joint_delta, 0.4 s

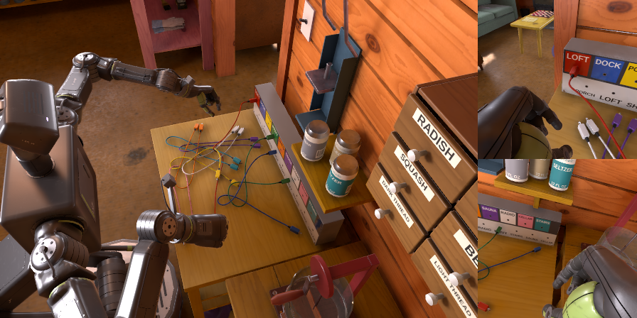R joints 108 74 -76 133 -96 80 -98, 399 -213 255, 9 36 -93, 97 -23 0, 12, tips 15 28 124, 15 66 125, 7 44 74, -10 40 66, -22 40 59. L joints 69 76 -72 110 51 -49 96, 545 351 103, 36 -47 -81, -79 -61 1, 12, tips 15 -28 125, 15 -66 125, 6 -44 74, -10 -40 66, -22 -39 60. Torso joints 283. Base. Camera 322 -679 1125, 19 59 -78, 96 -29 1

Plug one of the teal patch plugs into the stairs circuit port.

R501495500500499503505500t499500500i500500500m500500499r500500500l500500500 L499502500498502505498501t500500500i500500500m500500500r500500500l500500500 B498405501
